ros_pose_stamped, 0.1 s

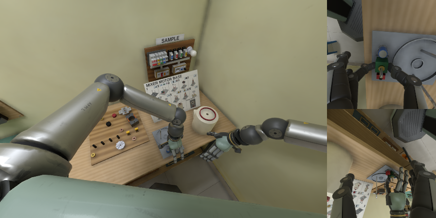R 400 -207 947, 11 46 -88, -97 25 1, 126, tips 0 -75 145, 23 74 147, 0 74 147, -23 74 146. L 395 -21 861, -3 -1 -100, 86 51 -3, 22, tips 0 21 145, 23 -77 145, 0 -19 146, -23 -78 145. Base. Head 7 51. Camera 131 7 1569, 62 7 -78, 11 -99 0
right_pose: {position: {x: 0.3997, y: -0.2071, z: 0.9470}, orientation: {x: -0.593, y: 0.767, z: 0.152, w: 0.192}}
right_gripper: {position: 0.1261}
right_thumb: {thumb_x: 0.0000, thumb_y: -0.0755, thumb_z: 0.1447}
right_index: {index_x: 0.0230, index_y: 0.0739, index_z: 0.1466}
right_middle: {middle_x: 0.0000, middle_y: 0.0737, middle_z: 0.1466}
right_ring: {ring_x: -0.0230, ring_y: 0.0741, ring_z: 0.1463}
left_pose: {position: {x: 0.3946, y: -0.0207, z: 0.8612}, orientation: {x: -0.494, y: -0.869, z: 0.010, w: 0.012}}
left_gripper: {position: 0.0220}
left_thumb: {thumb_x: 0.0000, thumb_y: 0.0209, thumb_z: 0.1446}
left_index: {index_x: 0.0230, index_y: -0.0775, index_z: 0.1454}
left_middle: {middle_x: 0.0000, middle_y: -0.0188, middle_z: 0.1460}
left_ring: {ring_x: -0.0230, ring_y: -0.0782, ring_z: 0.1446}
base: {forward: 0.0000, left: 0.0000, turn_left: 0.000}
head: {pan: 0.115, tilt: 0.890}

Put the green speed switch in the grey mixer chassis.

right_pose: {position: {x: 0.3997, y: -0.2072, z: 0.9469}, orientation: {x: -0.593, y: 0.767, z: 0.152, w: 0.191}}
right_thumb: {thumb_x: 0.0000, thumb_y: -0.0759, thumb_z: 0.1445}
right_index: {index_x: 0.0230, index_y: 0.0744, index_z: 0.1467}
right_middle: {middle_x: 0.0000, middle_y: 0.0745, middle_z: 0.1463}
right_ring: {ring_x: -0.0230, ring_y: 0.0736, ring_z: 0.1462}
left_pose: {position: {x: 0.3946, y: -0.0208, z: 0.8649}, orientation: {x: -0.494, y: -0.869, z: 0.010, w: 0.011}}
left_gripper: {position: 0.0071}
left_thumb: {thumb_x: 0.0000, thumb_y: 0.0057, thumb_z: 0.1391}
left_index: {index_x: 0.0230, index_y: -0.0774, index_z: 0.1455}
left_middle: {middle_x: 0.0000, middle_y: 0.0048, middle_z: 0.1361}
